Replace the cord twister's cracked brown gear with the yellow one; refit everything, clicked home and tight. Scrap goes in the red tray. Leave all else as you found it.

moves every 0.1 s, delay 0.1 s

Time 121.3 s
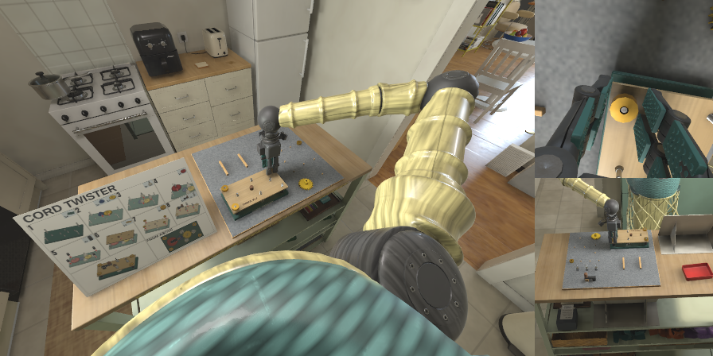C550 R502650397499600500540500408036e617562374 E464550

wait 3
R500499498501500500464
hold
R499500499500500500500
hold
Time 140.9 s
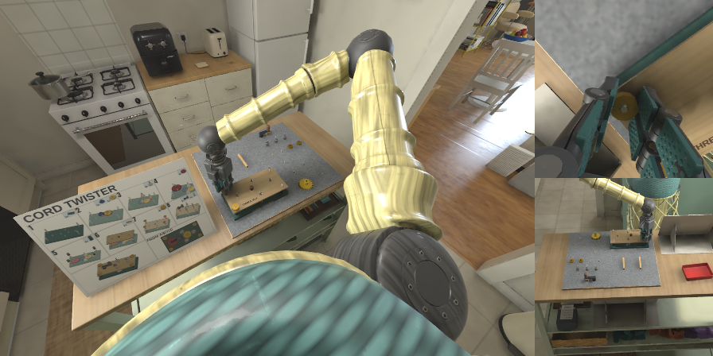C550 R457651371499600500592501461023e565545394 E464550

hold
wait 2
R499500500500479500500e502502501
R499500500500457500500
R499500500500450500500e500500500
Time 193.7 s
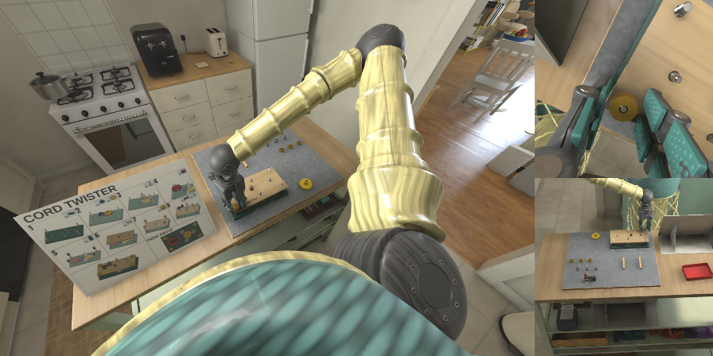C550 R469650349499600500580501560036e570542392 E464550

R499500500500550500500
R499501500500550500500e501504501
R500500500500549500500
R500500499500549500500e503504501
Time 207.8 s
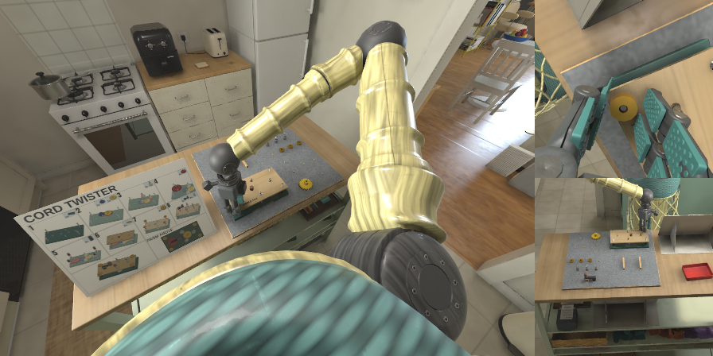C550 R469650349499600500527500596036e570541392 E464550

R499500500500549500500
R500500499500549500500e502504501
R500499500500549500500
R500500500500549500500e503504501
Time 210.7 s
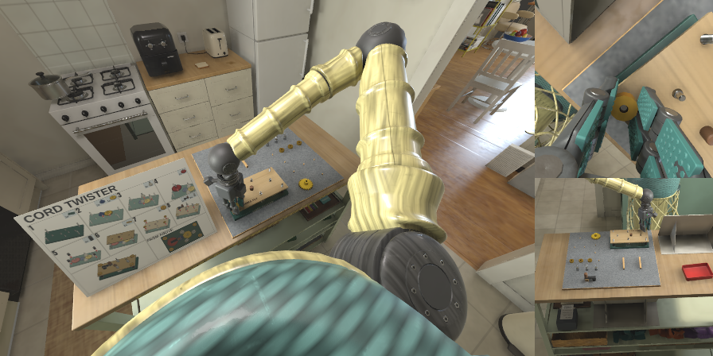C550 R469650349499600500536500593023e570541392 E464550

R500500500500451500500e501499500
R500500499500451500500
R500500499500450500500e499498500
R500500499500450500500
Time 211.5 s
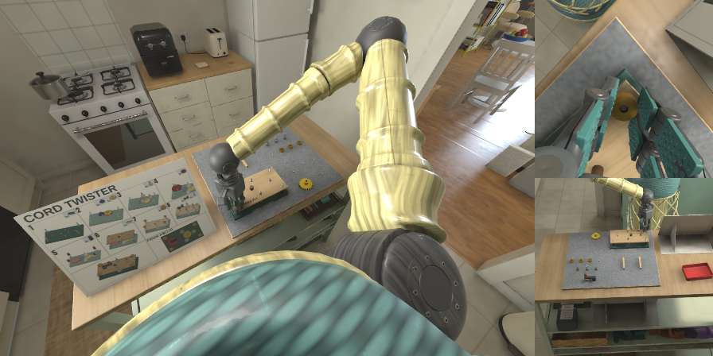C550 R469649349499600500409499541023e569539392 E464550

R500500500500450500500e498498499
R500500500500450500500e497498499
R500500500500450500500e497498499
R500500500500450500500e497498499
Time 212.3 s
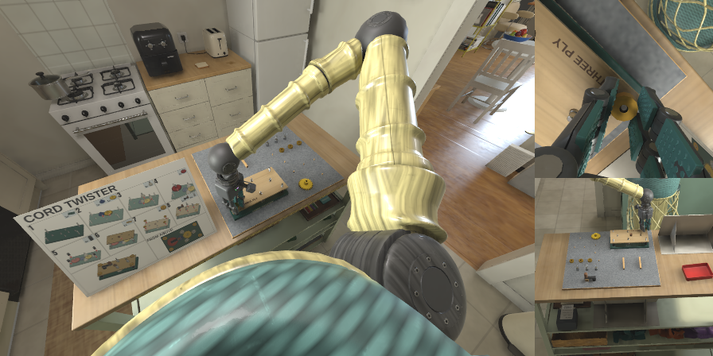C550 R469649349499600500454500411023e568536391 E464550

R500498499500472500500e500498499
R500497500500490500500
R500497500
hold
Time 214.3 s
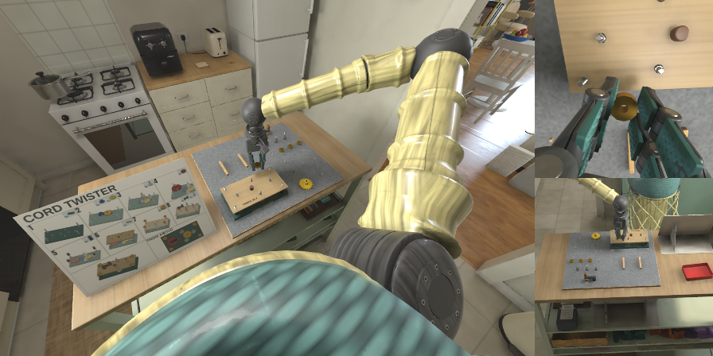C550 R490642397499600500401499490023e602543379 E464550

R519509547501541499500e505507499
R519511547501541499500e502505500
R519512547501541500500e500505501
R518512544501539500500e498504502
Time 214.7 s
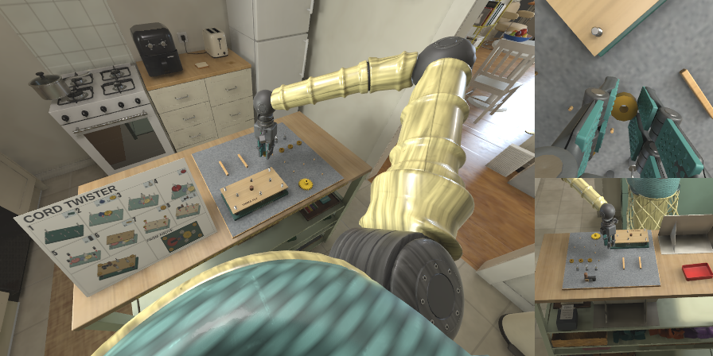C550 R499646418499600500414500551023e605546379 E464550

R515509536501532499500e496503503
R510507526501523499500
R504503514501512500500
hold
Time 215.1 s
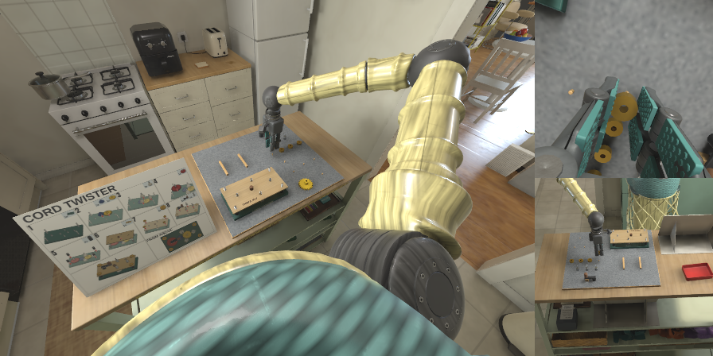C550 R506650434499600499448500585023e604547380 E464550

hold
hold
hold
hold
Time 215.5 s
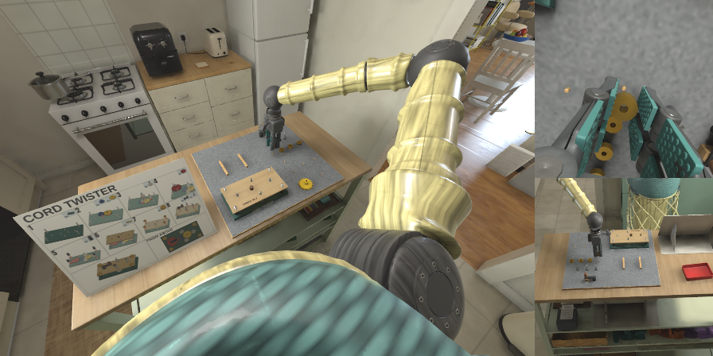C550 R506650435499600500450499587023e604547380 E464550

R500508499
R500516499
R500520499
R499520499
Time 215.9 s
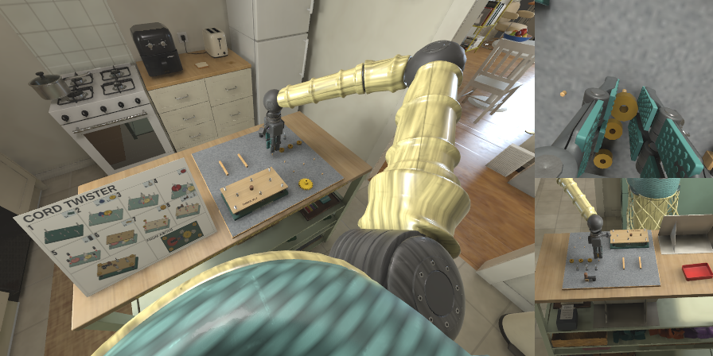C550 R506655435499600500450500587023e603548381 E464550

R499515499
R500510499
R500507500
R500507500
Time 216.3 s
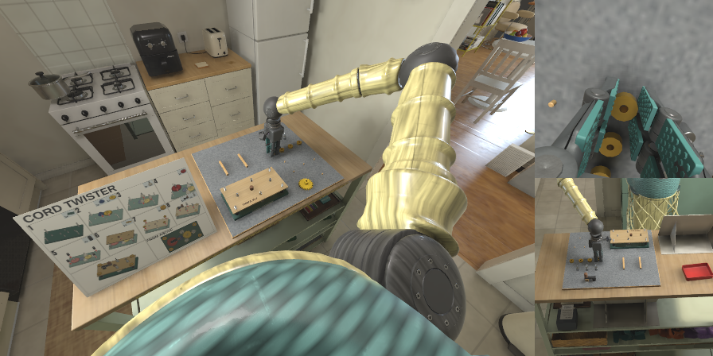C550 R506662435499600500450500587023e600549382 E464550

hold
R500501499
hold
hold
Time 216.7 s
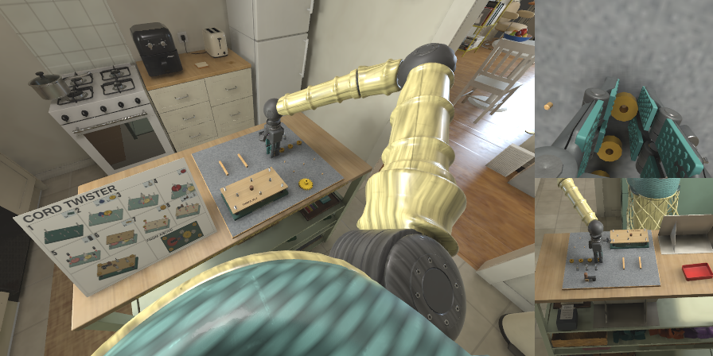C550 R506663435499600500450499587023e600550383 E464550

R499501499500500500516
hold
hold
R500499500
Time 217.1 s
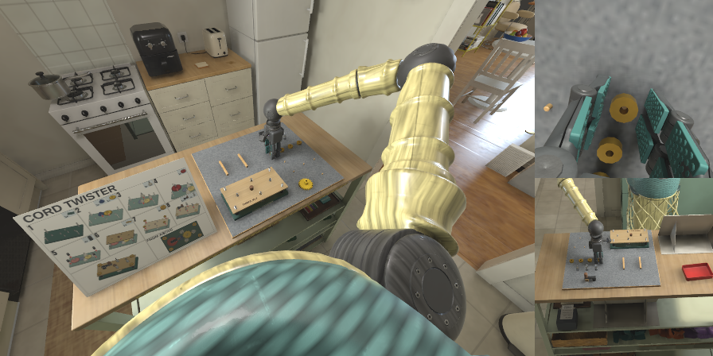C550 R506664435499600500450499587039e600550383 E464550

hold
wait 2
R499489499e504500498
R499479498500502500500e507498496
R496473489500508500500e509494494
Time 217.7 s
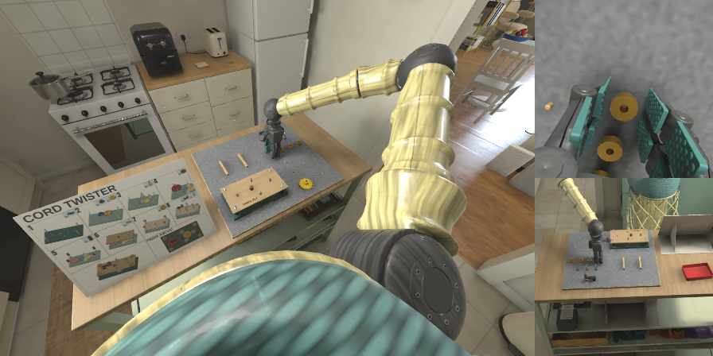C550 R506662435499600500450499587039e601550382 E464550

R492472478500515500493
R487475466500523499500
R484479457499529499500
R483482453499532500500e503491496
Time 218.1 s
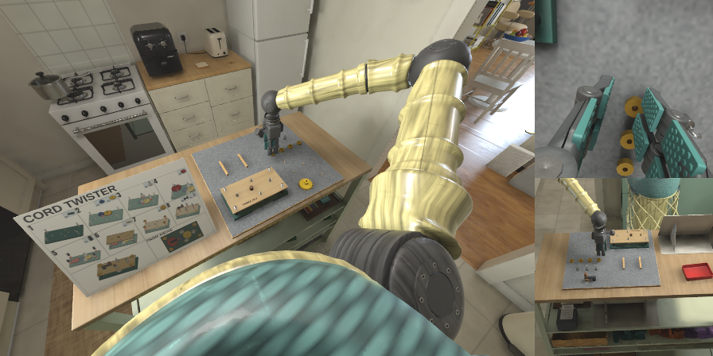C550 R503651426499600501471499596032e604546379 E464550

R483484452499533500500e501492497
R483488451499534500500e497490499
R482491450499535500500e492490501
R481494450500535500500e488489503
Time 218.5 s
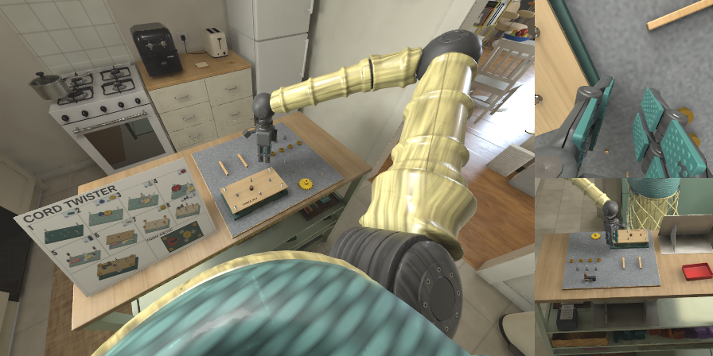C550 R496644406499600500521500598032e605542378 E464550

R481496450499535500500e485488504
R482496450499535500500e482487505
R483496452499533500500e480488506
R486497460499527500500
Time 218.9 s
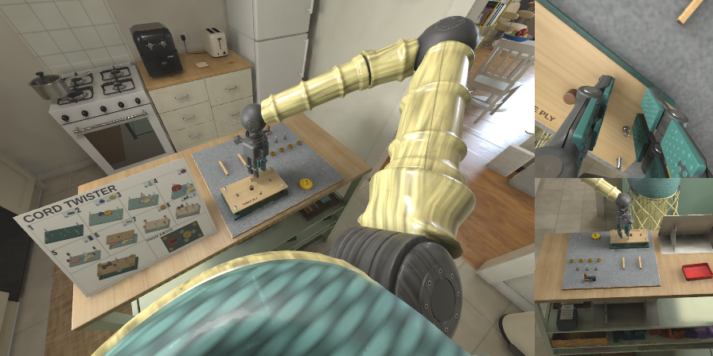C550 R488642384499600501568500574032e599536379 E464550

R490498471499520500500
R495499485499511500500
R498500496
hold
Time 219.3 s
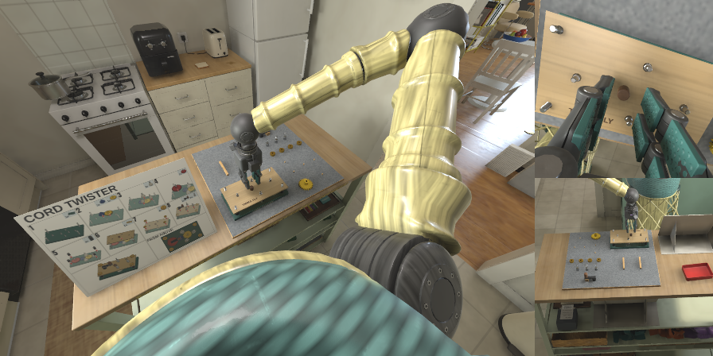C550 R483641372499600501587500549032e592532381 E464550

hold
R500500499
hold
R500503500
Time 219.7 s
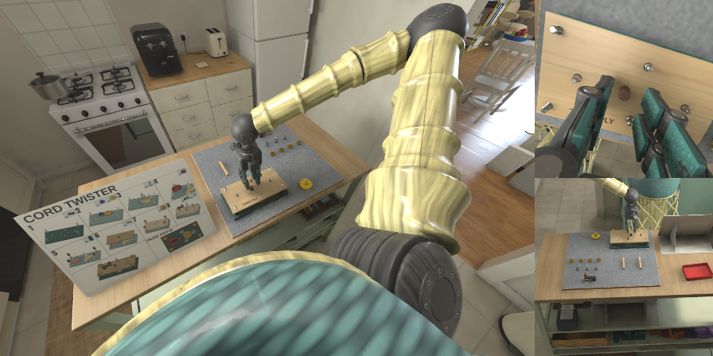C550 R483641371499600500587501549032e592532381 E464550

R500510500
R499515500
R499517500
R500515500e497509504
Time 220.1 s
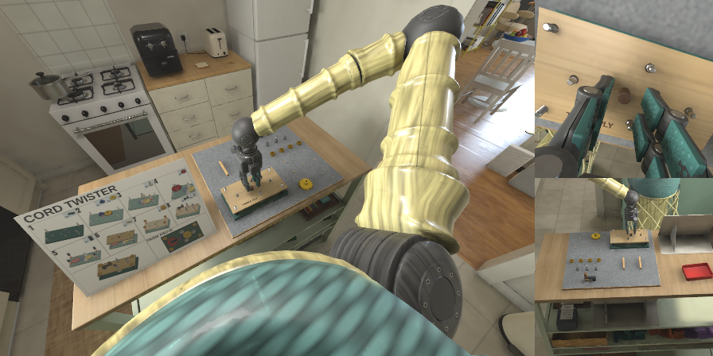C550 R483645371499600500587501549032e590533382 E464550

R500512499
R500508500
hold
hold
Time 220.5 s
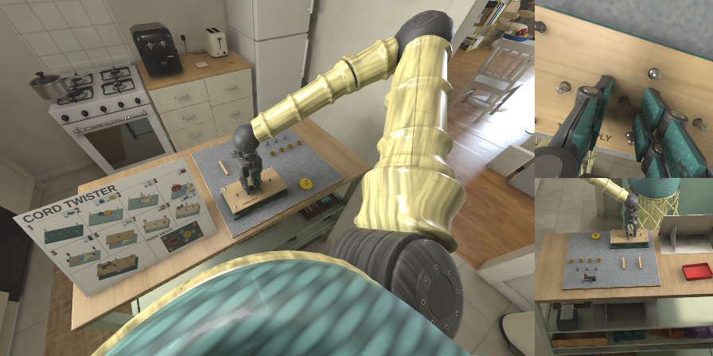C550 R483650371499600500587501549032e588535384 E464550

R499499499500500500468
hold
hold
hold
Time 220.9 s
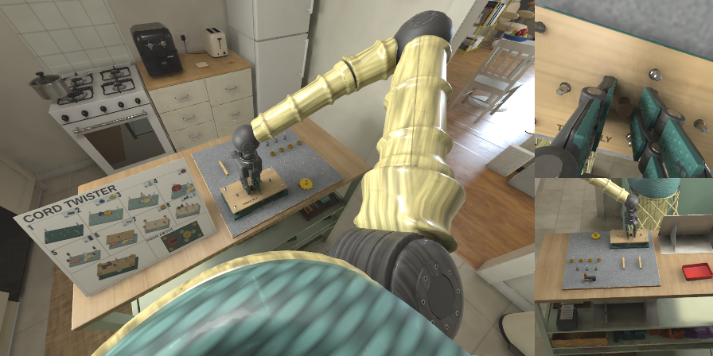C550 R483651371499600500587501549018e588535384 E464550

hold
hold
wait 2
R500490499
R500480500
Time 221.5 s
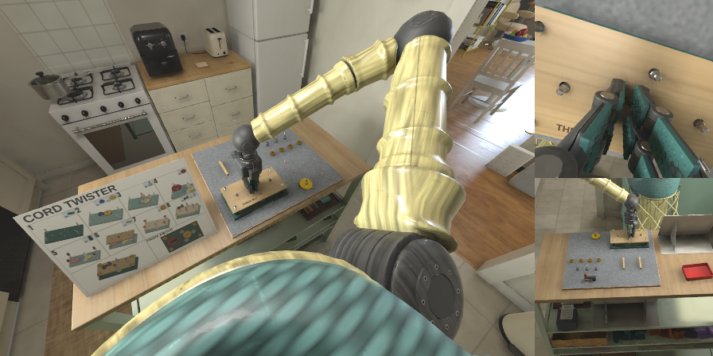C550 R483651371499600500587501549011e588535384 E464550

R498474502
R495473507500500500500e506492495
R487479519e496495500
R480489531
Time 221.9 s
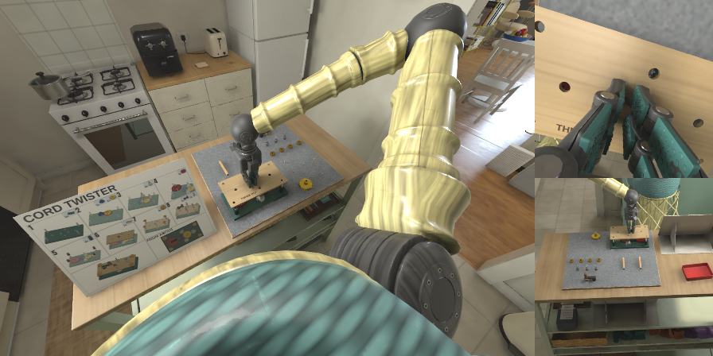C550 R482641373499600500587501549011e592532382 E464550

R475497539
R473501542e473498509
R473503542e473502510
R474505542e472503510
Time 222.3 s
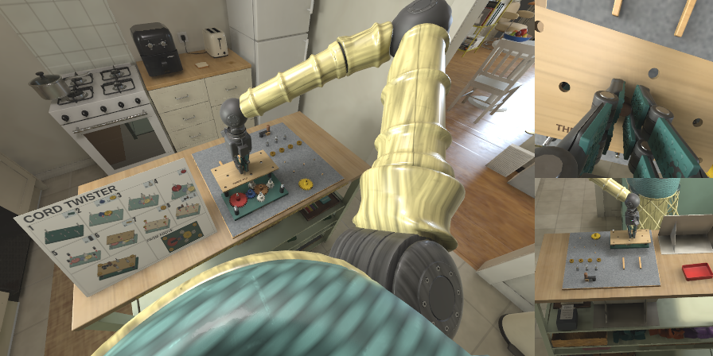C550 R473638389499600499587501549012e582530385 E464550

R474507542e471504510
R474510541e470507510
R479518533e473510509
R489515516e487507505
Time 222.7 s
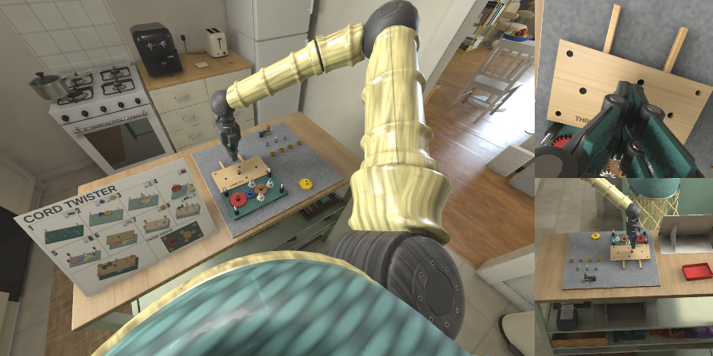C550 R461641408499600499587501549000e569532389 E464550

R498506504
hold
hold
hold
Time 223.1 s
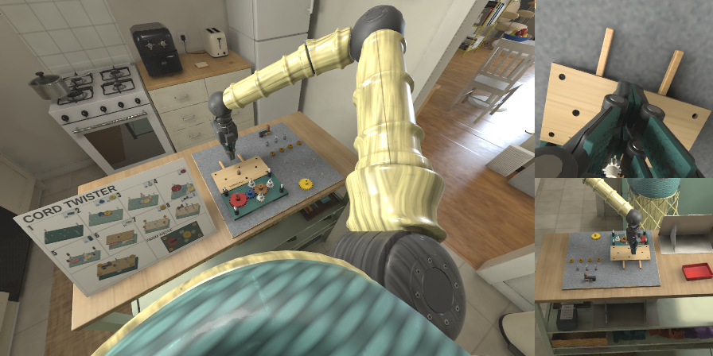C550 R458645412499600500587501549000e565534391 E464550

R504500494
R509500486499500499532
R514502478
R517504475499501499500e517501497
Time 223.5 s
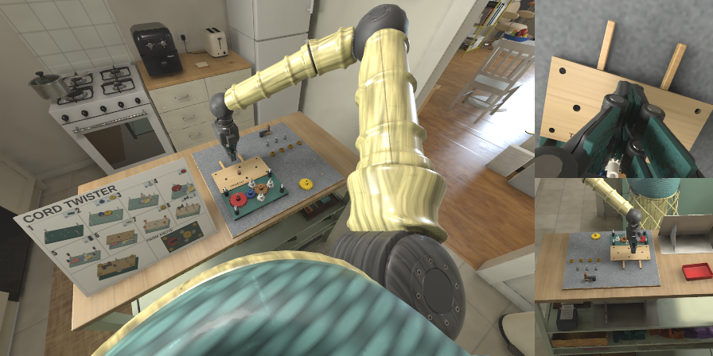C550 R461645409499600499587501549003e566533390 E464550

R514507479
R510509485498500499500
R505506492
hold
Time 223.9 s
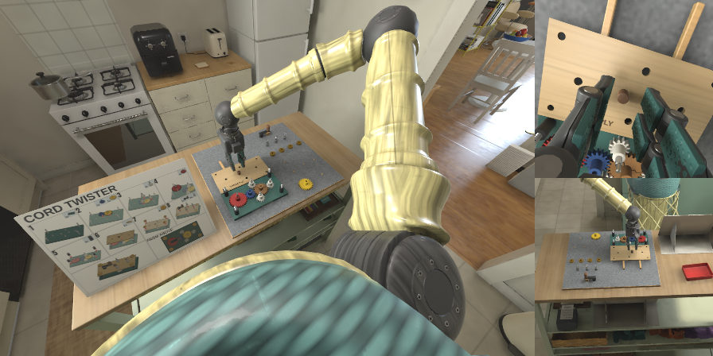C550 R466648400500600498587501549032e571534389 E464550

hold
hold
R500506500500501500500
R500512499501502500500
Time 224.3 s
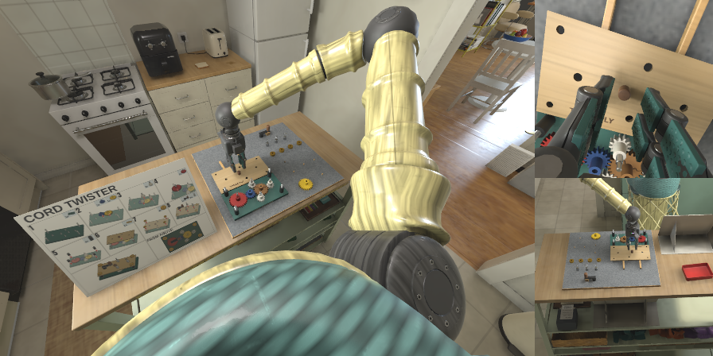C550 R467649400501600497587501549032e572534389 E464550

R500515499501503500500
R500515499500503500500e498509503
R500515499500502501500
R501513499500502501500
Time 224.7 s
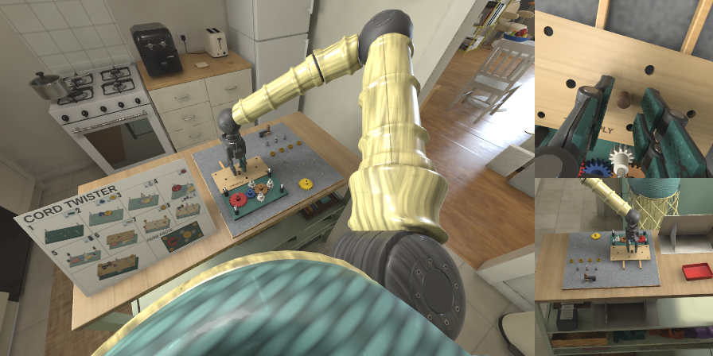C550 R467655400501600497589501545032e570536391 E464550

R500507499
hold
hold
R500499500500500500468
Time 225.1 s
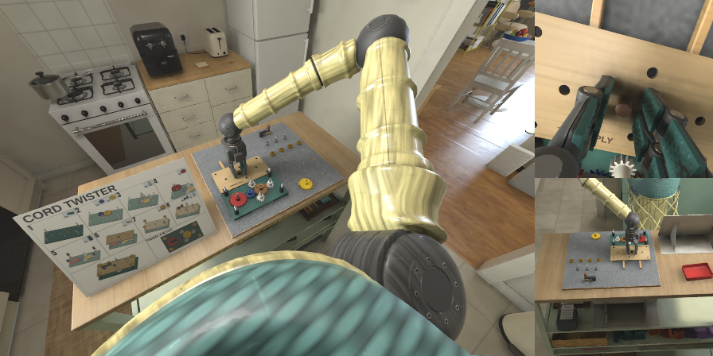C550 R467658399500600497590501544032e569538391 E464550

hold
hold
hold
hold
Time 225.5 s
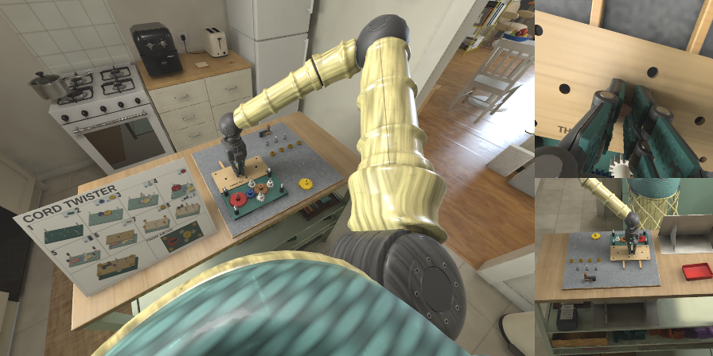C550 R467658400500600497590501544011e570538391 E464550

hold
R498493501501500500500
R496487505
R490488513
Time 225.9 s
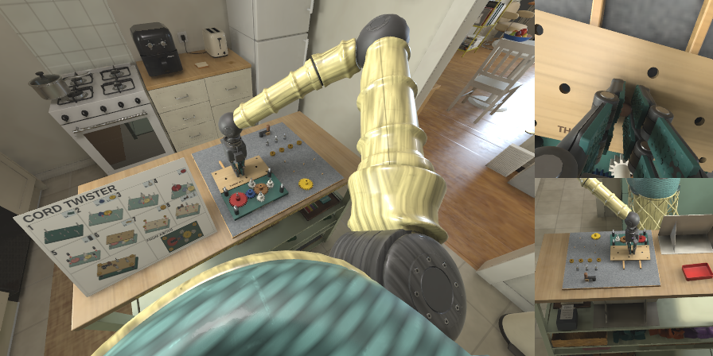C550 R467657400500600498590501544011e570537391 E464550

R485492521501499500500e488501503
R481497527e483505505
R480500528501499501500
R483500523502500501500
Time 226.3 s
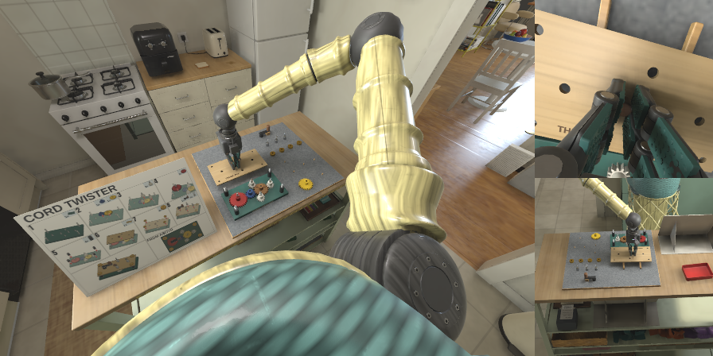C550 R461654409500600498589501545011e565537392 E464550

R487499517502500501500
R493499509
hold
hold
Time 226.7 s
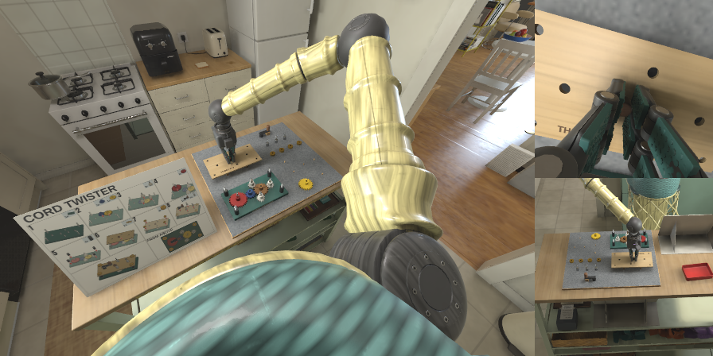C550 R456654417499600500589501545011e559538393 E464550

hold
R500504499500499500500
R499509499500498500500e498507502
R499511499e497509503
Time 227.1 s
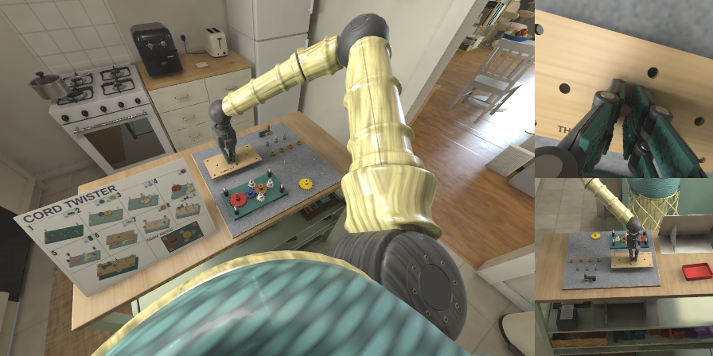C550 R456655417499600500589501546011e559538393 E464550

R500509500
hold
R500500499
hold
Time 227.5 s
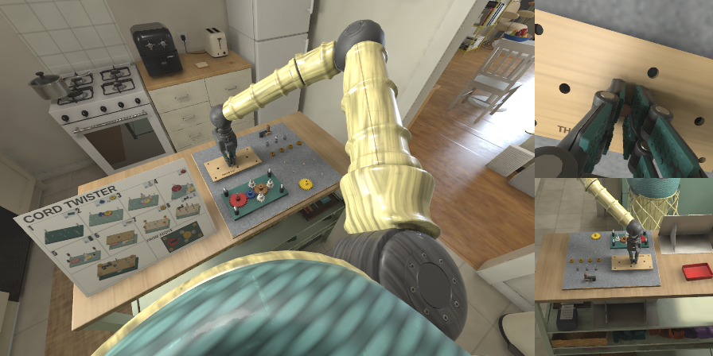C550 R456659417499600500588501547011e558541394 E464550

hold
R500502499500500500522
hold
hold
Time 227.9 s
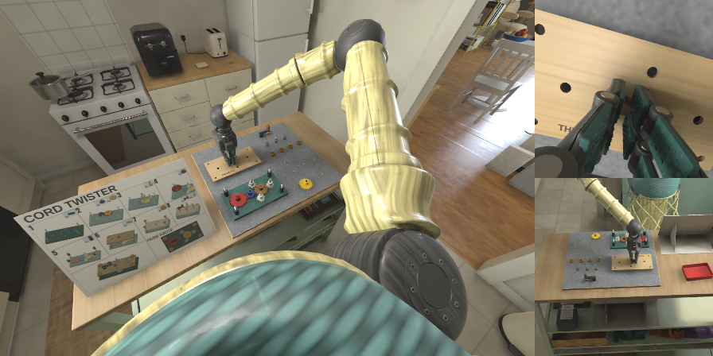C550 R456659417499600500588501547013e558540394 E464550

hold
hold
hold
R500490500
R501481498
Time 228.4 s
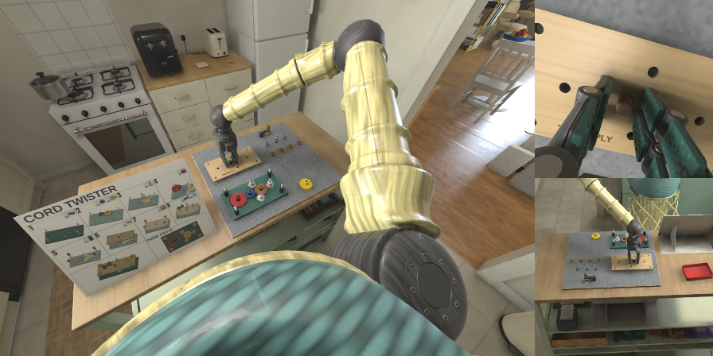C550 R456659417498600500588501547033e558541394 E464550

R507476491
R515476483500500499495e522489493
R523481475e531490491
R530487468500499500500e535493490
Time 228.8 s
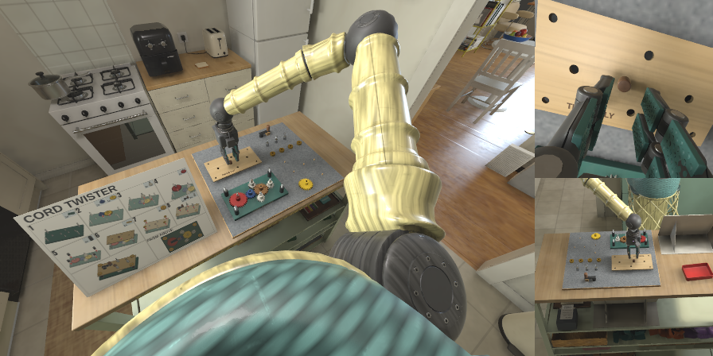C550 R459650413499600501588501547032e564536392 E464550

R533490465e537496489
R533491464e538498488
R533494463499499499500e537501488
R533496463e537502487
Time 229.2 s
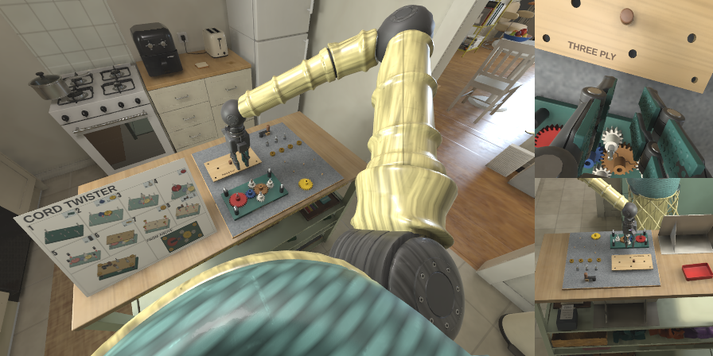C550 R473645398498600501588501548028e581533386 E464550

R533498464e537507487
R532499465499499499500
R526499471
R518499480
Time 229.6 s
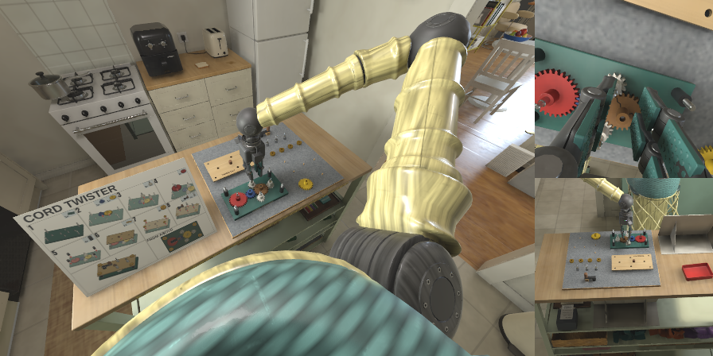C550 R487644382499600501587501549028e597536380 E464550

R509500490
hold
R500501499500500500500
hold
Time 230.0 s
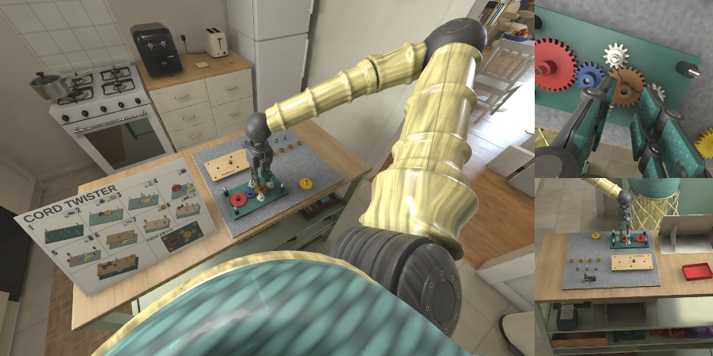C550 R492644377499600500587501549028e603537377 E464550

hold
R500508500
R500517500e494506505
R500523500e492507506
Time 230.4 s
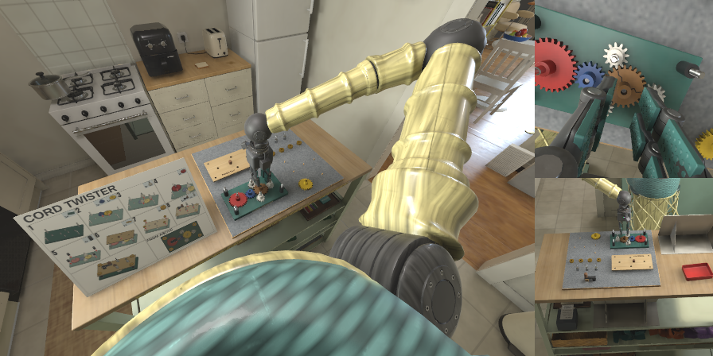C550 R492645377499600500587501549028e602538378 E464550

R500524500e490508507
R499519499e493507506
R499513499500500500500e495505504
R500507499
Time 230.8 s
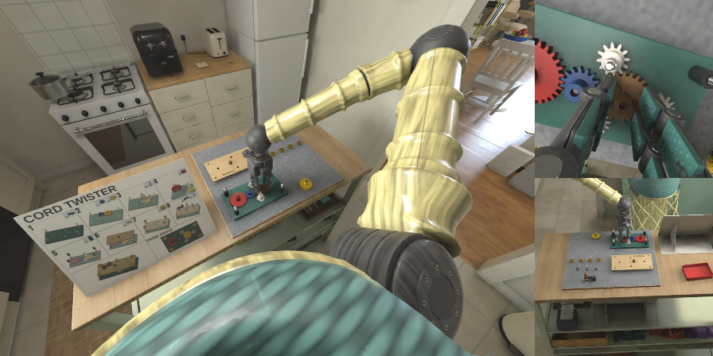C550 R492655377499600500587501549028e599541381 E464550

hold
hold
R499499500500500500472
hold
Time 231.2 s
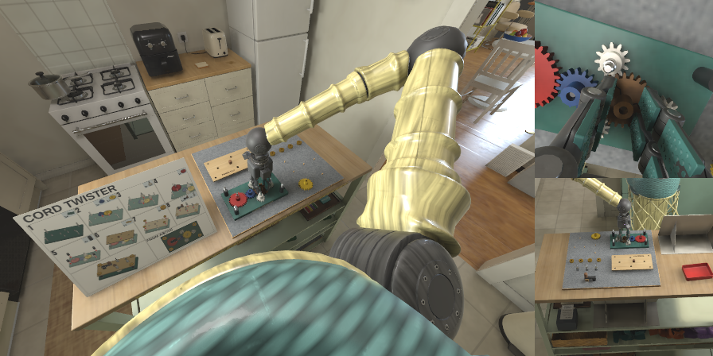C550 R492657377499600500587501549028e598541381 E464550

hold
hold
hold
hold
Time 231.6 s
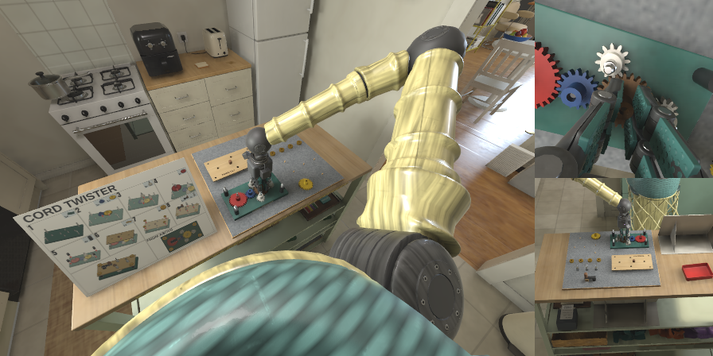C550 R492657377499600500587501549014e598541381 E464550

R500489499
R500479499
R500472499
R499470499e509494493
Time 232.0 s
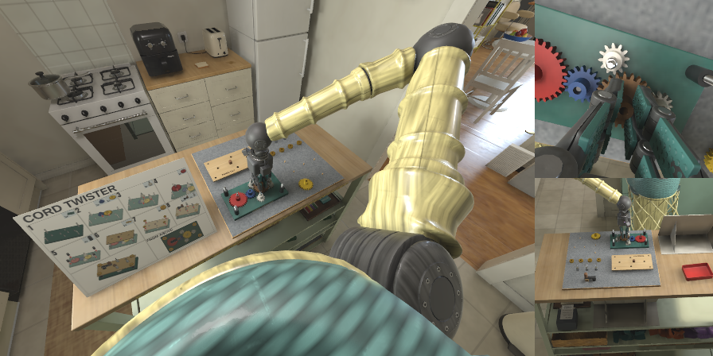C550 R492651377499600500587501549014e600540380 E464550

R496469501
R492472503
R477479508
R462488513
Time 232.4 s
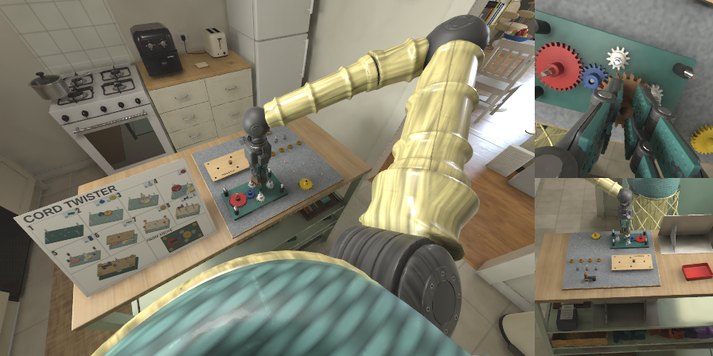C550 R490638378499600500587501549014e602536377 E464550

R452495516e448483517
R449499517e447488516
R450500517e447491514
R450499517e450495512
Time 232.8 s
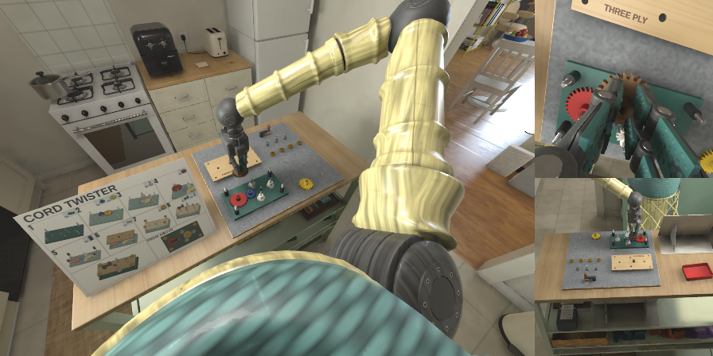C550 R469636385500600500587500549014e581527384 E464550

R450499517e451497510
R449500517e451498508
R449500515e451501507
R449500513e452503505
